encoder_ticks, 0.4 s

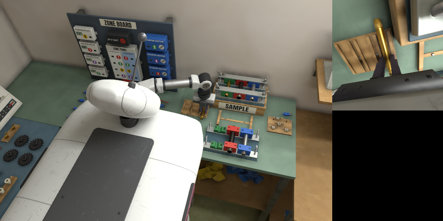R joints -39 89 92 107 92 88 112, 710 -120 873, 0 0 -100, 0 -100 0, 16. Torso joints 639. Base. Camera -246 -286 2034, 60 24 -76, 29 -95 -8
1604,3056,3100,3263,3096,3050,3327,16,639,0,0,2048

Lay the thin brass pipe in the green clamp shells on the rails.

1591,3082,3067,3294,3061,3071,3310,0,639,0,0,2048
